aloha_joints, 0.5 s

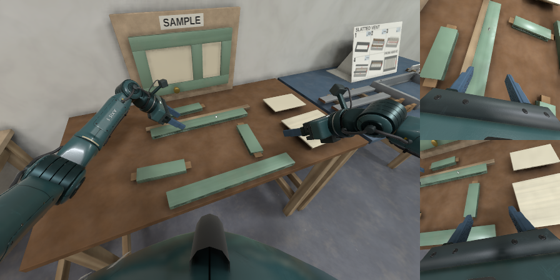R joints 49 72 -54 115 -115 47 18, 523 -283 130, 65 31 -70, 42 -91 -1, 80. L joints 56 19 -35 55 -106 74 -55, 648 122 68, 25 -64 -73, -93 -36 0, 71. Torso joints 359. Base. Head 0 45. Camera 111 0 490, 71 0 -70, 0 -100 0
[0.981, 0.331, -0.605, 0.962, -1.852, 1.299, -0.968, 0.64, 0.853, 1.255, -0.937, 2.000, -2.001, 0.828, 0.321, 0.72, 0.359, 0.000, 0.000, 0.000, -0.002, 0.781]

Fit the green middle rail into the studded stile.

[0.985, 0.326, -0.607, 0.953, -1.853, 1.298, -0.970, 0.64, 0.852, 1.254, -0.938, 1.993, -1.997, 0.826, 0.315, 0.72, 0.359, -0.041, 0.046, 0.002, -0.002, 0.780]
